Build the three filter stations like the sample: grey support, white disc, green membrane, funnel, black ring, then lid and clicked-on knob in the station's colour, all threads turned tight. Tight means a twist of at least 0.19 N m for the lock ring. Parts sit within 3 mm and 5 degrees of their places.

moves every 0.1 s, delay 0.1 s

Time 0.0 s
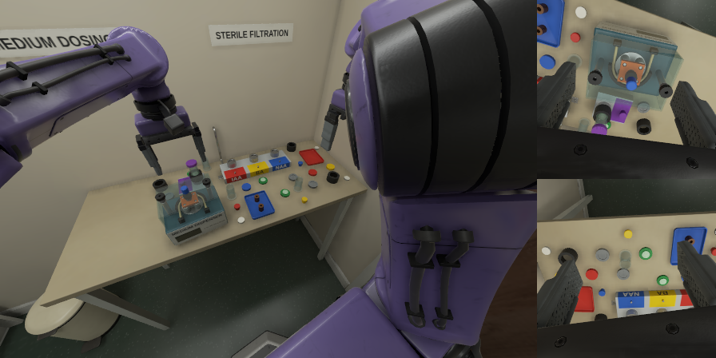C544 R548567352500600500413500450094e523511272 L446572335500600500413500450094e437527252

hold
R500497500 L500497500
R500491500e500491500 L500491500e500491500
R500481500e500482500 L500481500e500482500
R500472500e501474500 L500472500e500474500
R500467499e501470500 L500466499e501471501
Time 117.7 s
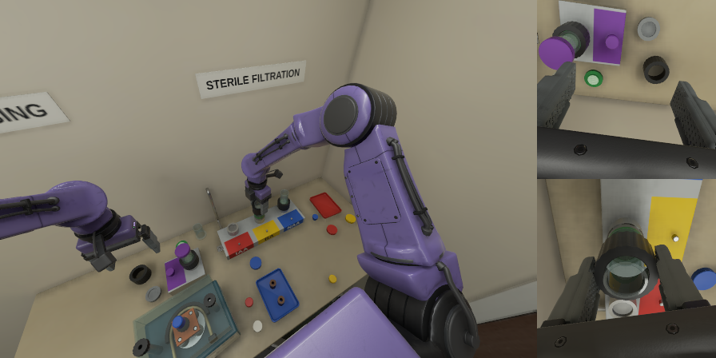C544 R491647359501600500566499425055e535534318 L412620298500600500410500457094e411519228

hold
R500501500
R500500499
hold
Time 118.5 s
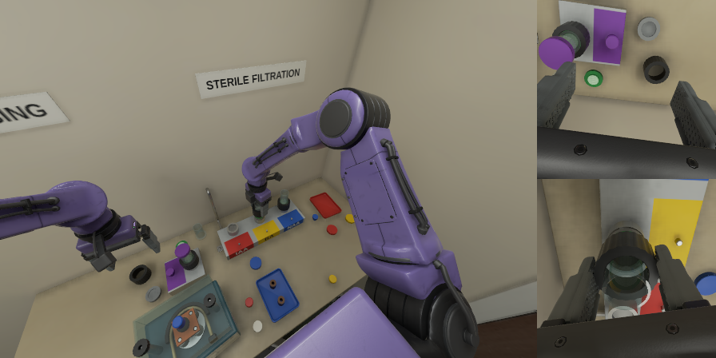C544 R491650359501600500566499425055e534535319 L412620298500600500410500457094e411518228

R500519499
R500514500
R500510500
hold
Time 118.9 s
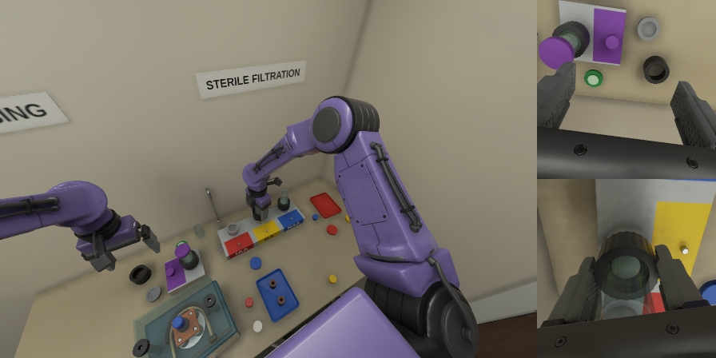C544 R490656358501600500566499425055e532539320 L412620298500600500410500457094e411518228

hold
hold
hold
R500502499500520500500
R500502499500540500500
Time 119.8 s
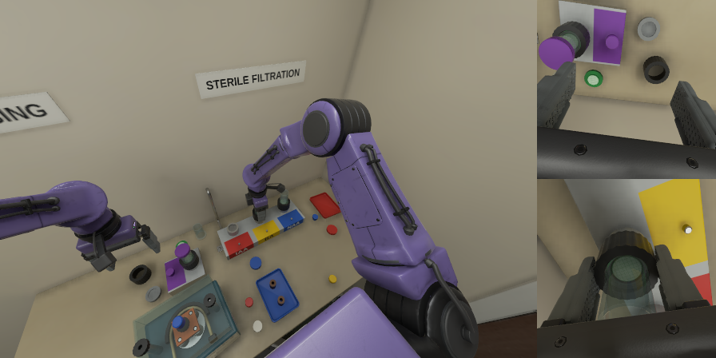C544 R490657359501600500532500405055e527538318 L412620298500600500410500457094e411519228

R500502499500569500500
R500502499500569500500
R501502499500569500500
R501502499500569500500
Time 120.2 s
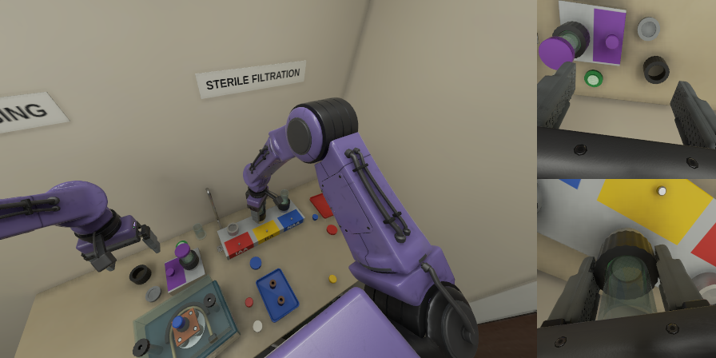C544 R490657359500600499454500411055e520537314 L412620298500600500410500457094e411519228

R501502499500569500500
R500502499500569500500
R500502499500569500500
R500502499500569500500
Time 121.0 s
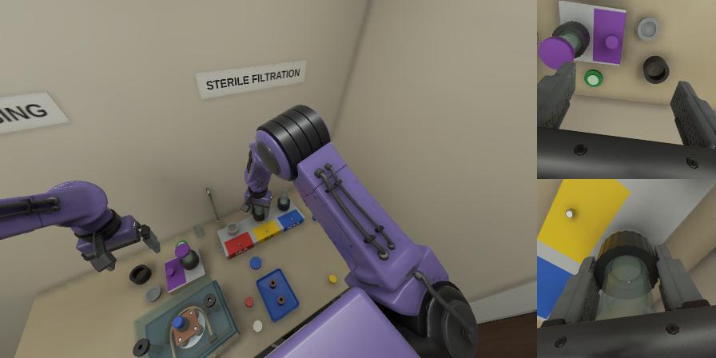C544 R490657359500600500406500535055e508539307 L412620298500600500410500457094e411519228

R500502499500513500500
hold
hold
hold
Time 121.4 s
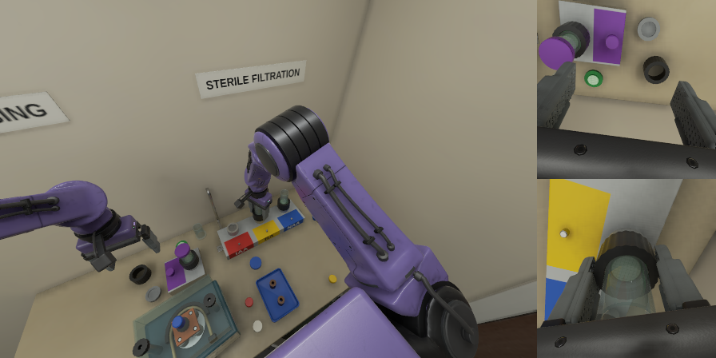C544 R490657359499600500418500558055e508539306 L412620298500600500410500457094e411518228

R500502499500522500500e500500501
R500502499500544500500e501500501
R500502499500563500500e500501501
R500502499500571500500e500501501
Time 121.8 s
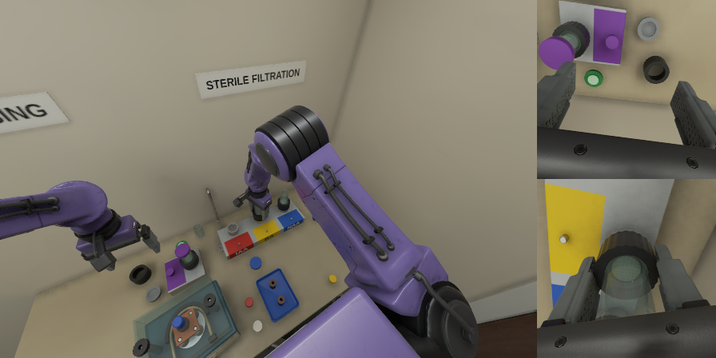C544 R490657359500600500429499570055e508539306 L412620298500600500410500457094e411519228

R500502499500574500500e498501499
R500502499500571500500e497501499
R500502499500553500500
R500502499500532500500
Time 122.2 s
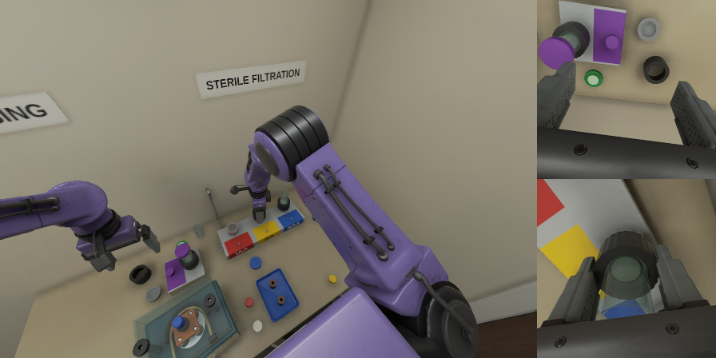C544 R490657359500600501486499599055e508539306 L412620298500600500410500457094e411518228

hold
hold
hold
hold
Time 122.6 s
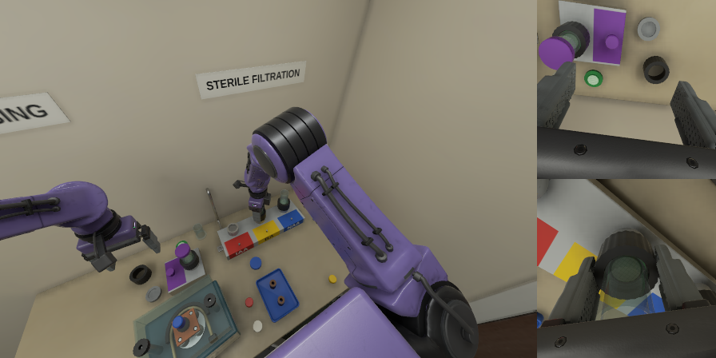C544 R490657359500600501523499597055e507539306 L412620298500600500410500457094e411519228

R500500500500500500500
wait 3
R500501500500478500510
R500502499500456500500
R500502499500437500500
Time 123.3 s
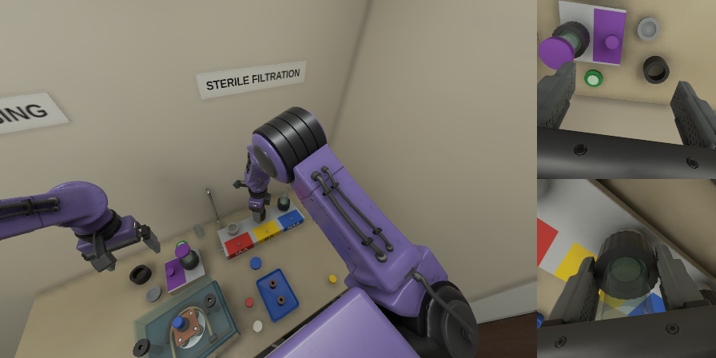C544 R490657359500600501523500597055e507539306 L412620298500600500410500457094e411519228

R500501500500430500500
R501500500500427500500
R500499500500427500500
R500499500500426500500
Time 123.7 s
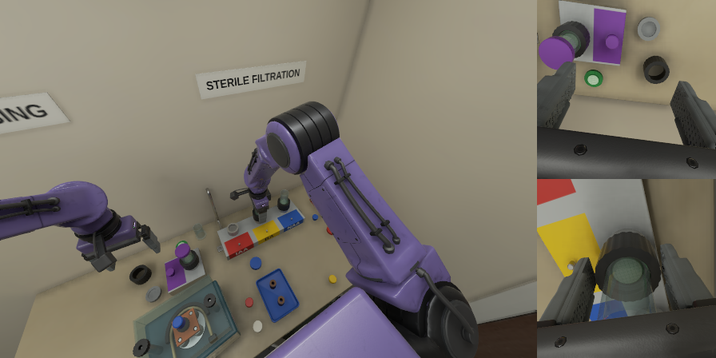C544 R490658358500600500462500592065e513538310 L412620298500600500410500457094e411519228

R500500500500426500500
R500500500500426500500
R500500500500426500500
R500500500500426500500
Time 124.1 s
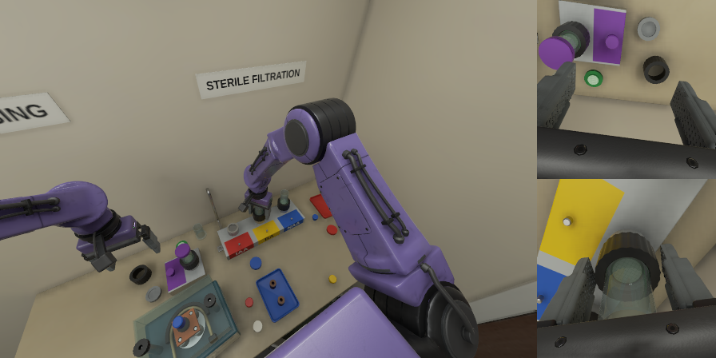C544 R491658358500600500404500529065e521538315 L412620298500600500410500457094e411519228

R500500500500426500500e530506517
R500500500500426500500
R500499500500426500500
R500500500500427500500
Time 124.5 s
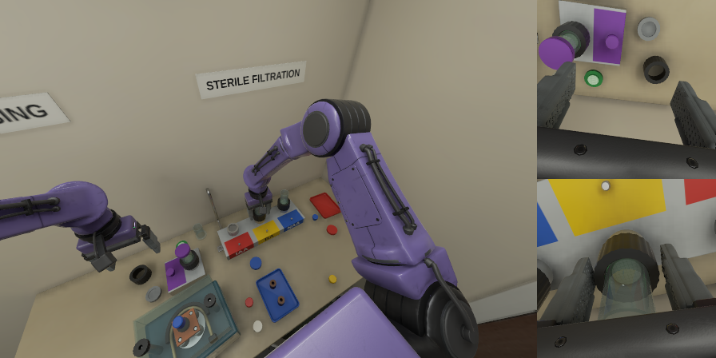C544 R491658358500600500412500452065e529539320 L412620298500600500410500457094e411519228

R500500500500427500500
R500500500500427500500
R500499501500426500500
R500500500500426500500e528517513
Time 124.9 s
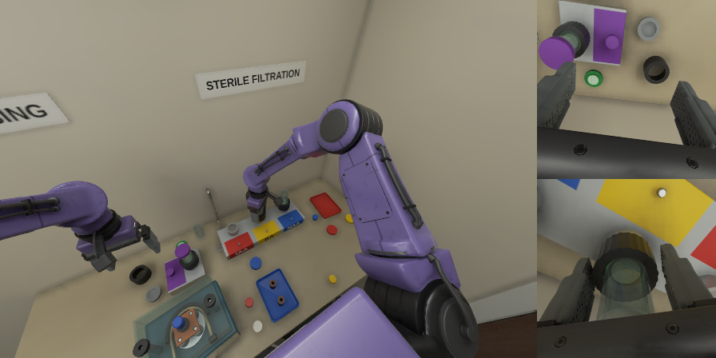C544 R491658358500600499472500404065e538542324 L412620298500600500410500457094e411519228

R500499501500426500500
R500500500500426500500
R500500501501427501500
R500500500500426501500e523520509
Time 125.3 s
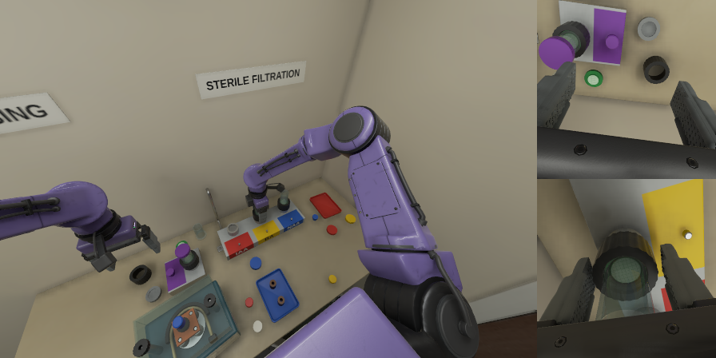C544 R490658358501600499549499413065e546548328 L412620298500600500410500457094e411519228

R500500500500426500500
R500500500500426500500
R500500500501434500484
R500500500501471500500e509508502
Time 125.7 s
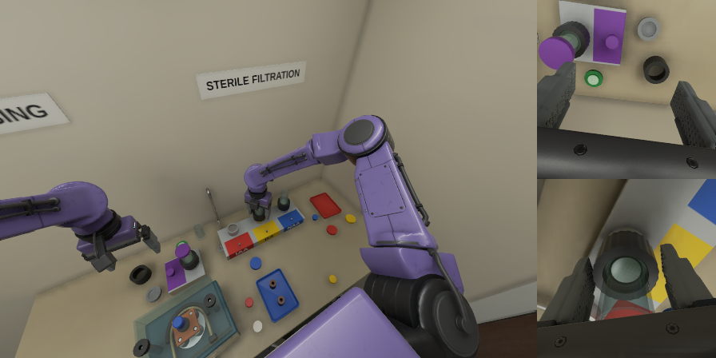C544 R490658358501600500596499473065e552554330 L412620298500600500410500457094e411519228

R500500500500513500500
R500500500500549500500
R500500500500567500500
R500500500500573500500e482481493
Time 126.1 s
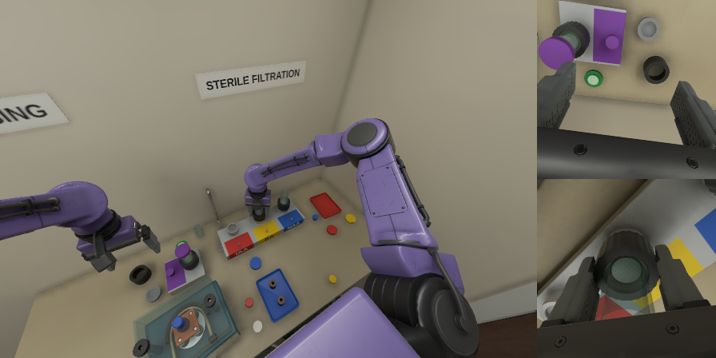C544 R490657359500600500599500484055e553554331 L412620298500600500410500457094e411519228

R500500500500575500500
R500500500500575500500
R501500499500575500500
R501500499500575500500e476483489
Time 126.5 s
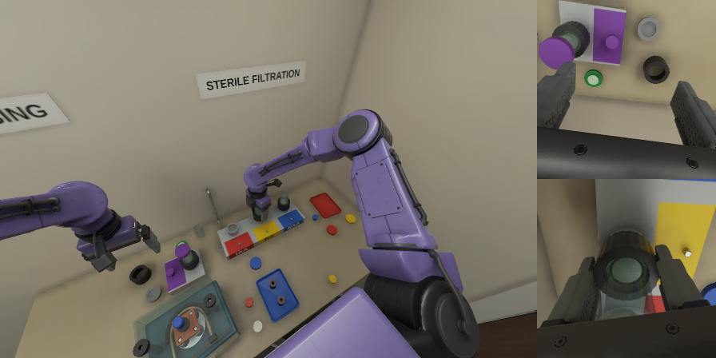C544 R490658359500600500566500425055e547549328 L412620298500600500410500457094e411519228

R501500499500576500500
R501500499500576500500
R501500499500576500500
R501500499500575500500
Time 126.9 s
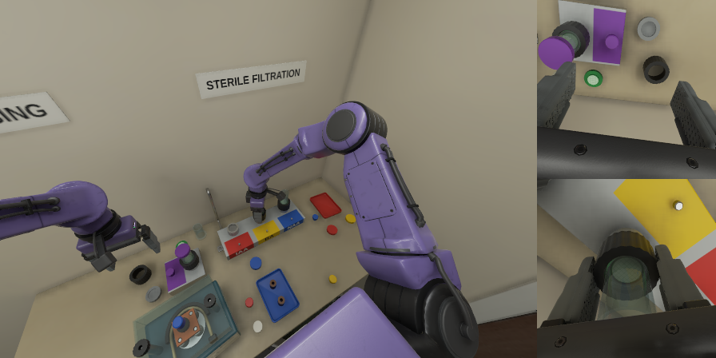C544 R490657359500600500482500402055e539543325 L412620298500600500410500457094e411518228

R501500499499575500500e473490487
R501500499499575500500
R501500499499575500500
R501500499499575500500
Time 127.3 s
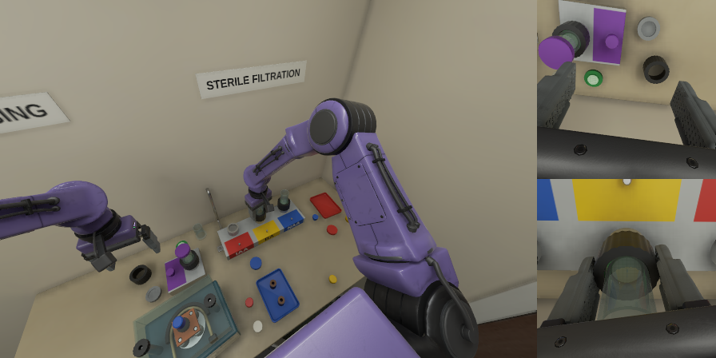C544 R491658359500600500417500445055e531539320 L412620298500600500410500457094e411519228

R500500499499575500500
R500500499499575500500
R500500499500572500500e477499486
R500500499500553500500
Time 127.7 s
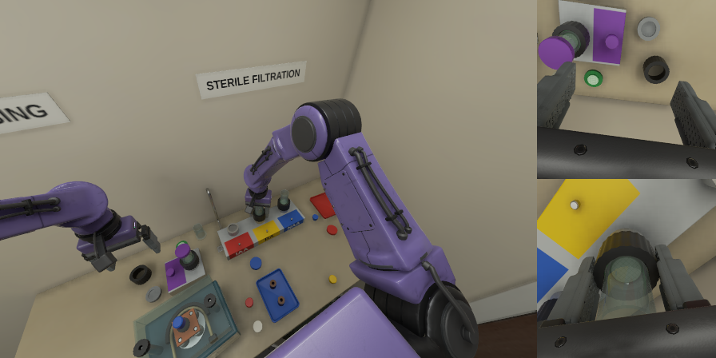C544 R491658359500600500401500512055e522538315 L412620298500600500410500457094e411519228

R500500499500531500500
R500500499500513500500
hold
hold
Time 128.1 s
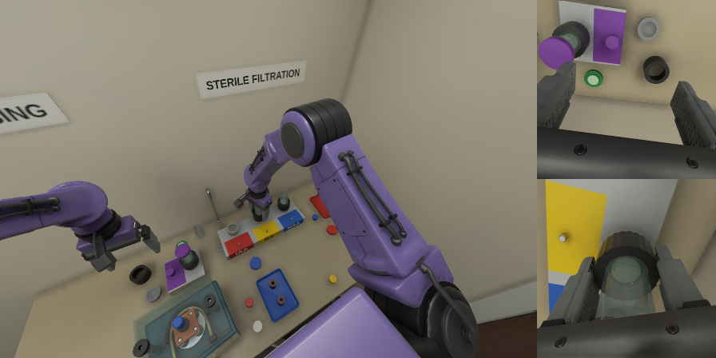C544 R490658359499600500422500563055e518538313 L412620298500600500410500457094e411519228

hold
R500500499500521500500
R500500499500541500500
R500501499500559500500
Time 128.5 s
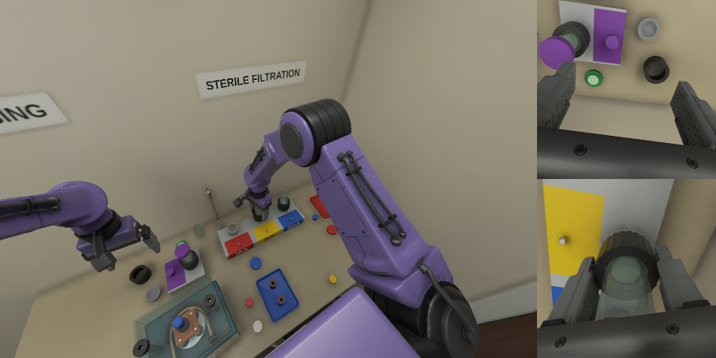C544 R490658359499600500428500570055e517538313 L412620298500600500410500457094e411519228

R500501499500566500500
R500501499500569500500
R500501499500566500500
R500501499500549500500
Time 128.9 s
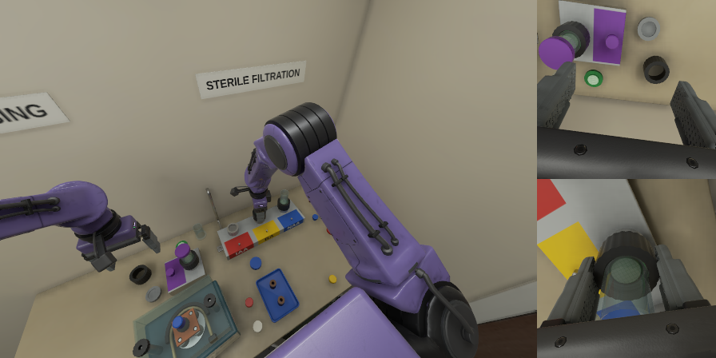C544 R490658359499600500489500599055e511538309 L412620298500600500410500457094e411519228

R500501499500529500500
hold
hold
hold
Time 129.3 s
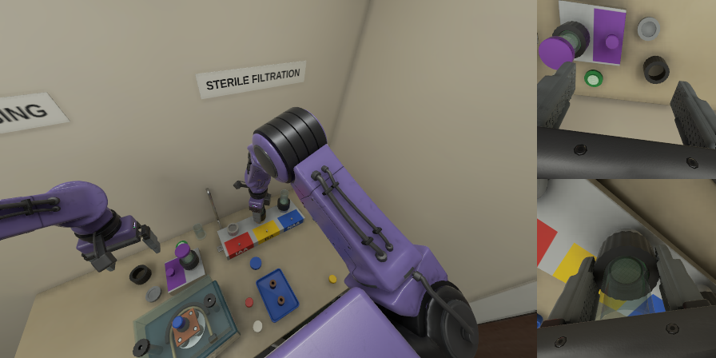C544 R490658359499600501523500597055e507539306 L412620298500600500410500457094e411519228

hold
R500500499500478500510
R500500499500456500509
R500500500500437500500
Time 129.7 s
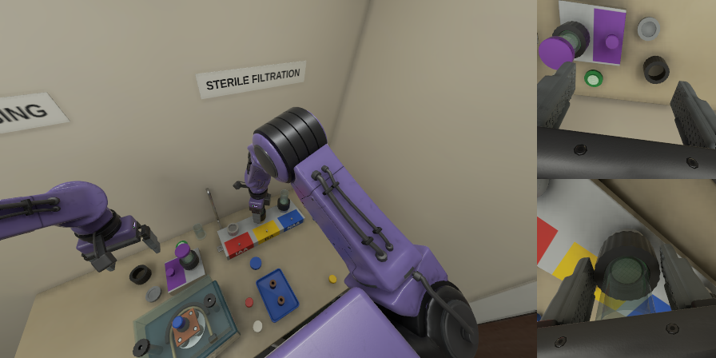C544 R490658358500600500515500599065e507539306 L412620298500600500410500457094e411519228

R500500500500429500500
R500500501500426500500
R500500500500426500500
R500499500500426500500
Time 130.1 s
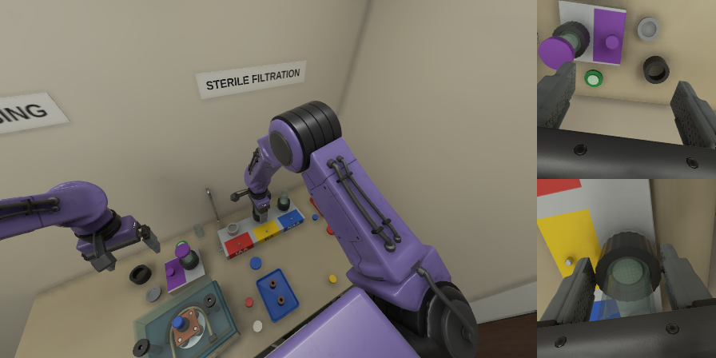C544 R490658358500600500453500588064e513538310 L412620298500600500410500457094e411519228

R500499500500426500500
R500499500500426500500e528501517
R500500500500426500500
R500500501500426500500
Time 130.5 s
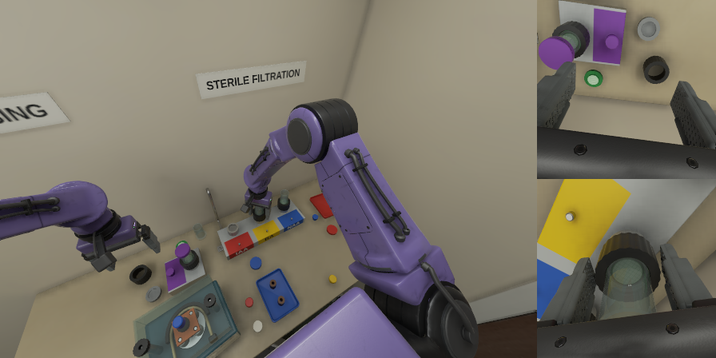C544 R491658358500600500404500529064e521538315 L412620298500600500410500457094e411519228

R500500501500426500500
R500500500500426500500
R500500500500427500500
R500500500500427500500
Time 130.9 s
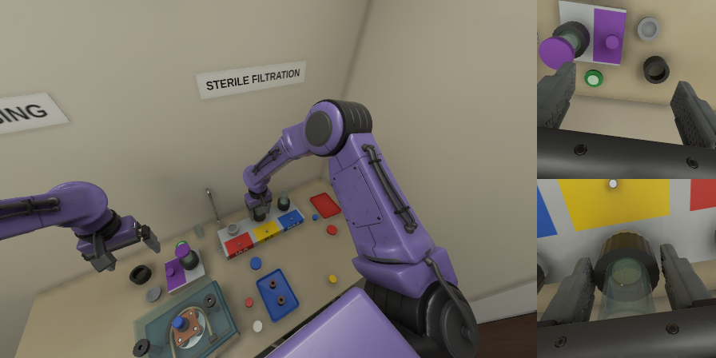C544 R490658358500600499412500452064e529539320 L412620298500600500410500457094e411519228

R500500500500427501500e530513515
R500499500500426501500
R500500500500426501500
R500499500501426500500
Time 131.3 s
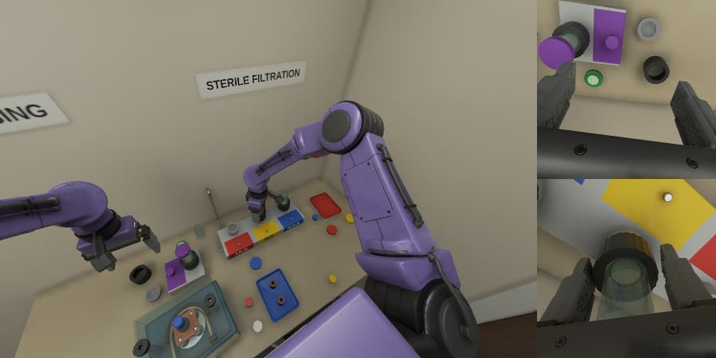C544 R491658358500600499482499402064e538543324 L412620298500600500410500457094e411519228

R500500500501426500500e525518512
R500500500501426500500
R500500501500426500500
R500500501500427500500
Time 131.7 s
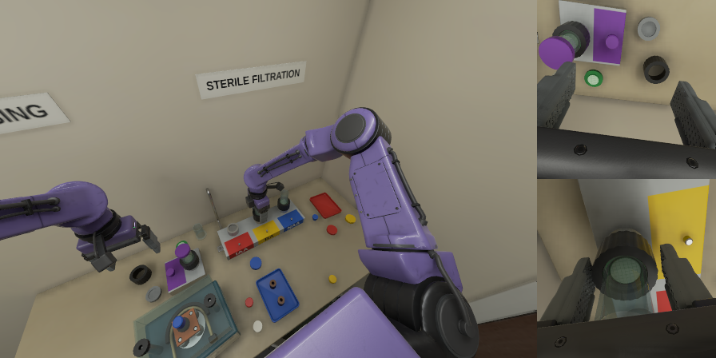C544 R490658358500600500557500418064e546548328 L412620298500600500410500457094e411519228

R500500501500427500500e521520507
R500500500501426500500
R501500500501433500485
R500499500500470500500
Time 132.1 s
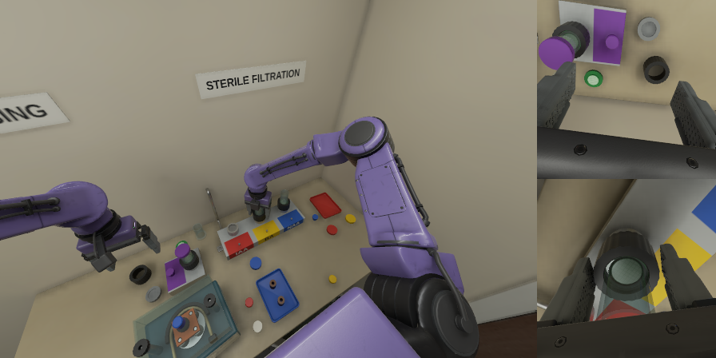C544 R490658358500600500598500482062e552554330 L412620298500600500410500457094e411518228

R500500500500513500500e498497499
R500500500500549500500
R500500500500567500493
R500500500500574500504e482482494
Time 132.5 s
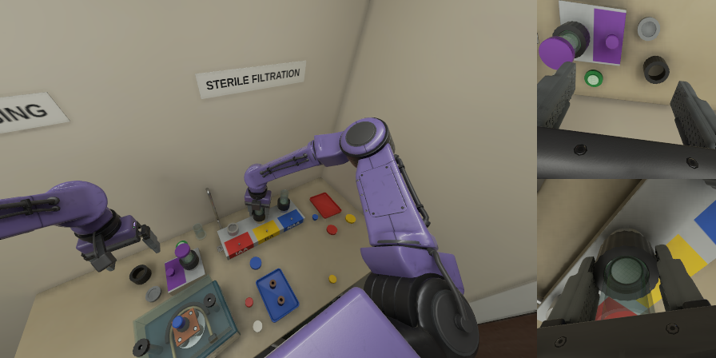C544 R490658359500600500597500475055e553555331 L412620298500600500410500457094e411519228

R500500500500575500500
R501500500500575500500
R501500500500575500500
R501500500500575500500
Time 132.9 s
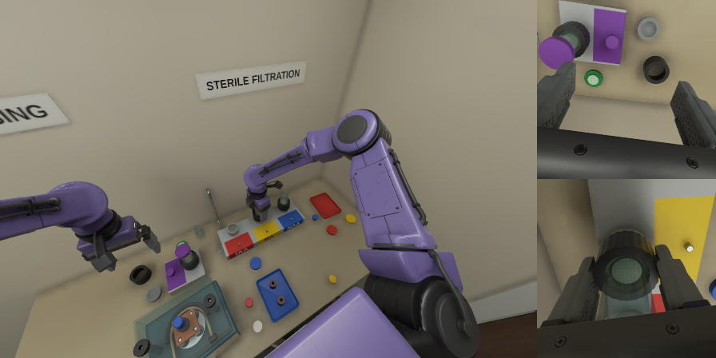C544 R490658359500600500550500413055e547549329 L412620298500600500410500457094e411519228

R501500499500576500500e475484488
R501500499500576500500
R501500499500576500500
R501500499499575500500
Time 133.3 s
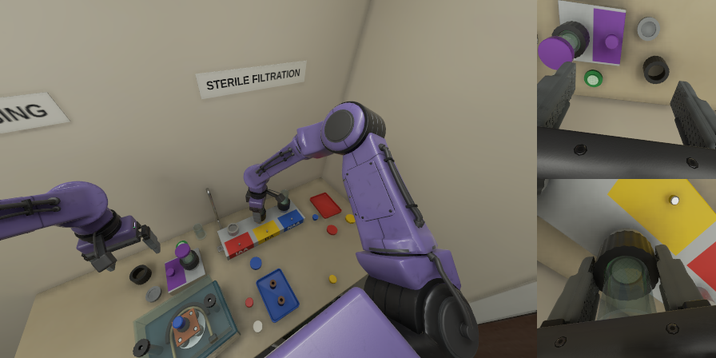C544 R490658359500600500472500404055e540543325 L412620298500600500410500457094e411518228

R501500499499575500500
R501500499499575500500
R501500499499575500500
R501500499499575500500e473494486
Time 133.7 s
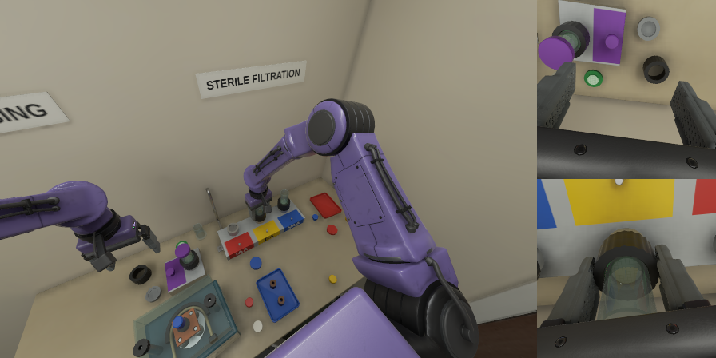C544 R491658359500600500412500453055e531540320 L412620298500600500410500457094e411518228

R501500499499575500500
R501500499500575500500
R500500499500572500500
R500500499500553500500
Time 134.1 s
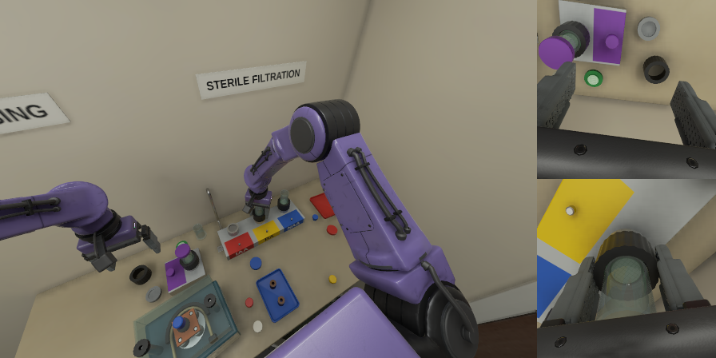C544 R491658359499600500405499531055e522538316 L412620298500600500410500457094e411519228

R500500499500531499500
hold
hold
hold
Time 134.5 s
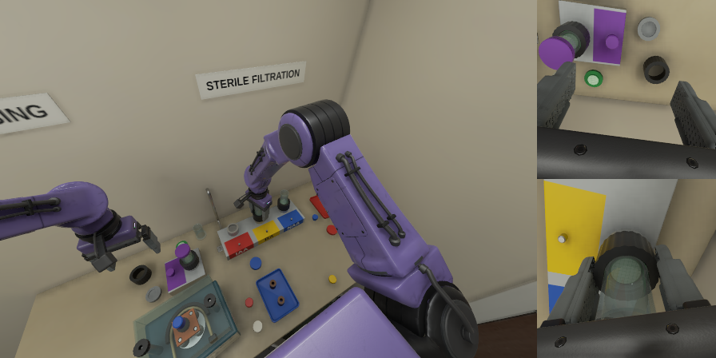C544 R490658359499600500422499563055e517538313 L412620298500600500410500457094e411519228

hold
R500500499500521500500
R500500499500542500500
R500500499500559500500
R500500499500566500500e481503487
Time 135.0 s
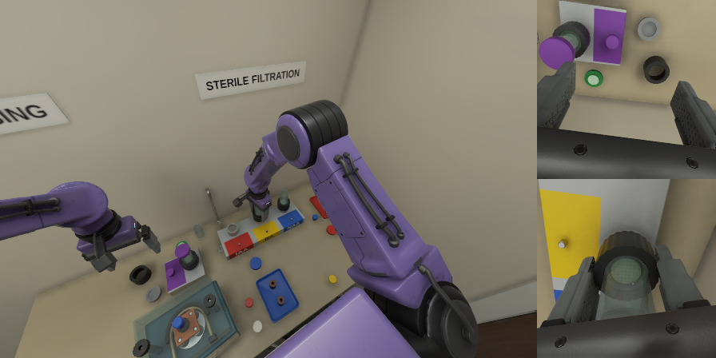C544 R490658359499600500433499574055e515538312 L412620298500600500410500457094e411519228

R500500499500569500500
R500500499500566500500
R500500499500549500500
R500500499500529500500
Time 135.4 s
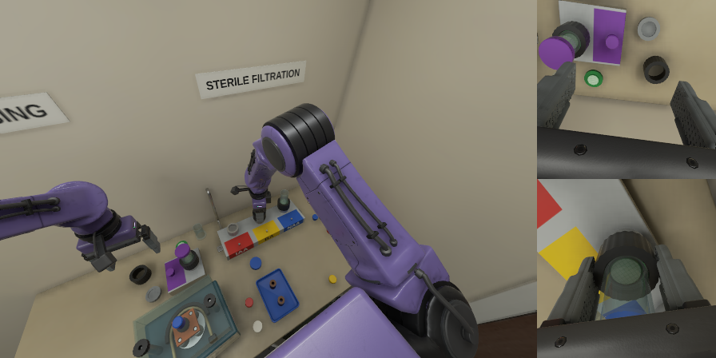C544 R490658359499600501498499600055e510539308 L412620298500600500410500457094e411519228

hold
hold
hold
hold
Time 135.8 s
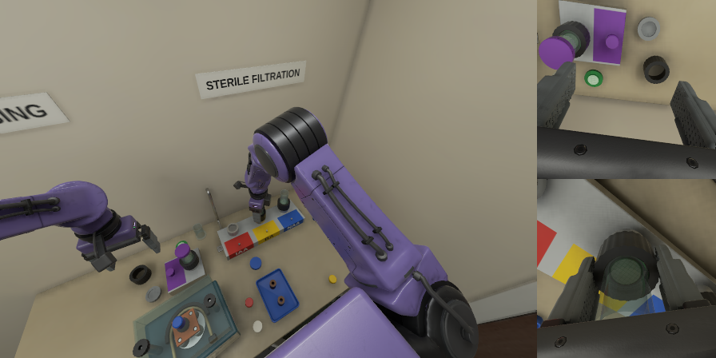C544 R490658359499600501523499597055e507539306 L412620298500600500410500457094e411519228

R500500499499478499510
R500500499500456499509
R500500500500437500500
R500500501500429500500
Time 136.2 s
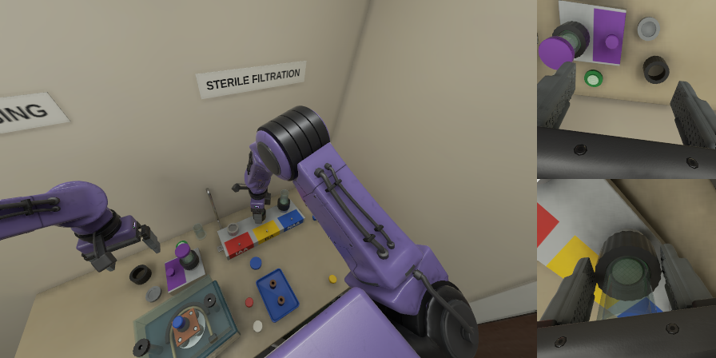C544 R491658358500600500499500600064e509539307 L412620298500600500410500457094e411519228

R500500501500427500500
R500499501500426500500
R499499500500426500500
R499499500500426500500
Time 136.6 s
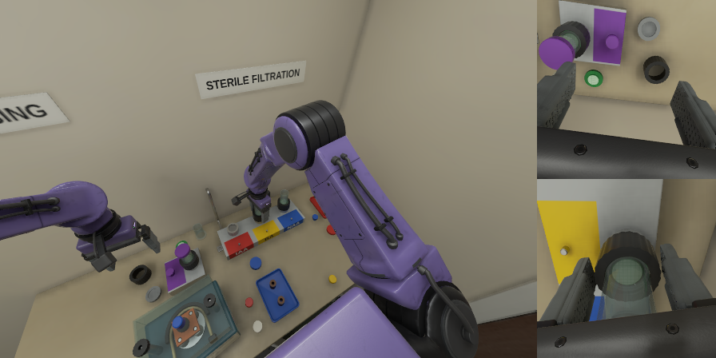C544 R490658358500600500437500577064e515538312 L412620298500600500410500457094e411519228

R500500500500426500500
R500500500500426500500e529503518
R500500500500426500500
R500500500500426500500
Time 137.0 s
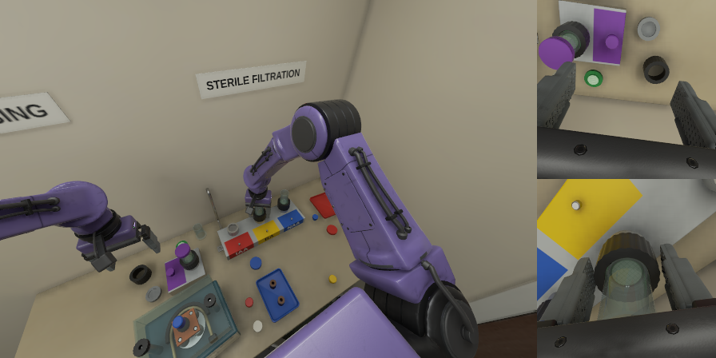C544 R490658358500600500400500499064e523538316 L412620298500600500410500457094e411519228

R500500500500426500500
R500500500500427500500
R500499500500427500500
R500499500500427500500
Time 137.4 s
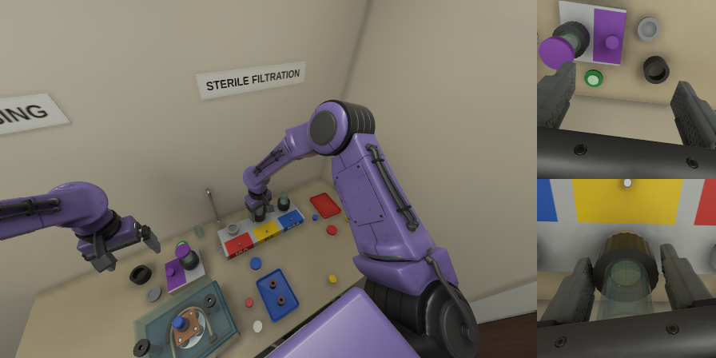C544 R490659358500600500430500428064e532541321 L412620298500600500410500457094e411519228

R501500500500426500500
R501500500500426500500e529516513
R500500501500426500500
R500500500500426500500
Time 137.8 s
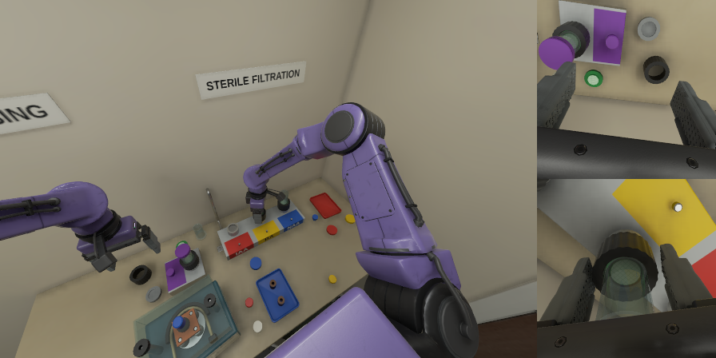C544 R490658358500600500492500400064e540544325 L412620298500600500410500457094e411519228

R500500501500426500500
R500500500500426500500e524519509
R500500500500427501500
R500500500500427501500
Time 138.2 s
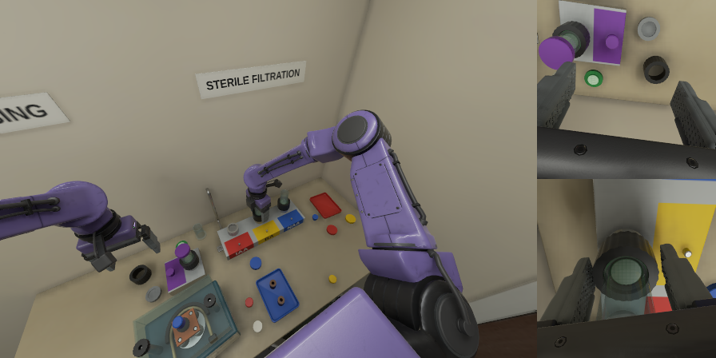C544 R490658358501600500572499431064e547550329 L412620298500600500410500457094e411519228

R500499501500427501500
R500499500501433500485
R500500500501470500500e507509503
R500500500501513500500
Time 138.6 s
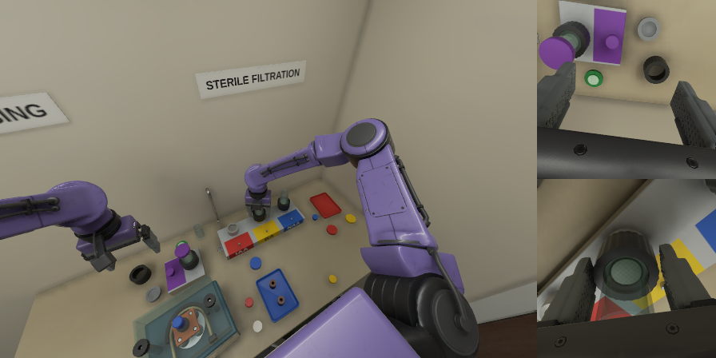C544 R490658358500600500600500499055e553555331 L412620298500600500410500457094e411519228

R500500500500549500500
R500500500500567500500
R500500500500573500494e482483494
R500500500500575500500
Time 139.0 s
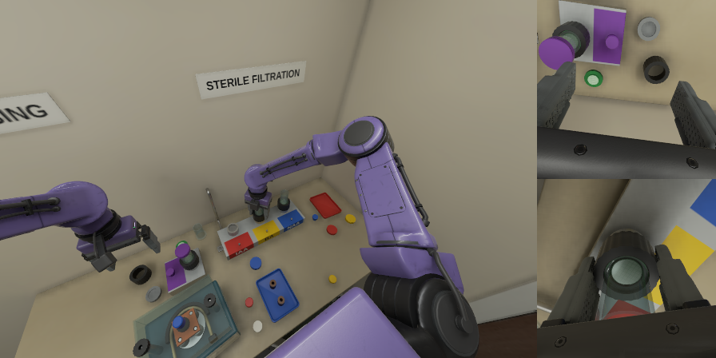C544 R490658359500600500590500457055e552554330 L412620298500600500410500457094e411519228

R500500499500575500500
R501500499500576500500
R501500499500576500500
R501500499500576500500
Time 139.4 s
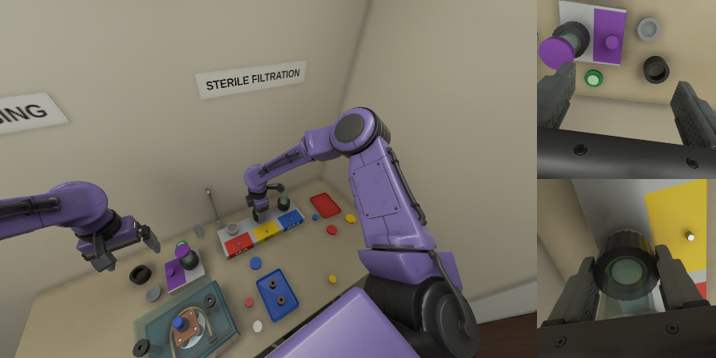C544 R490658358500600500532500405055e545548328 L412620298500600500410500457094e411519228

R501500499500575500500e474485488
R501500499499575499500
R501500499499575499500
R501500499499575500500
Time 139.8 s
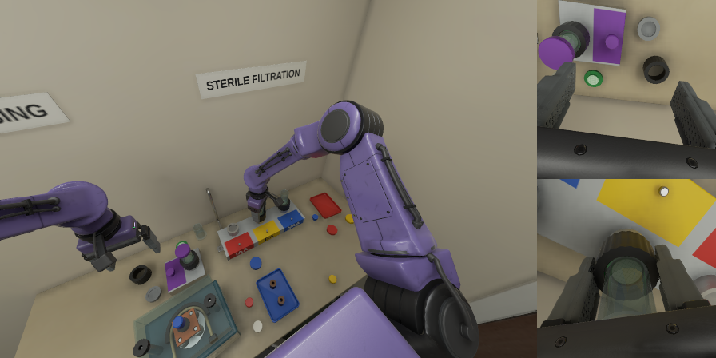C544 R490658359500600500454500411055e538543324 L412620298500600500410500457094e411519228

R501500499499575500500
R501500499499576500500
R500500499499576500500
R500500499499575500500e475496486
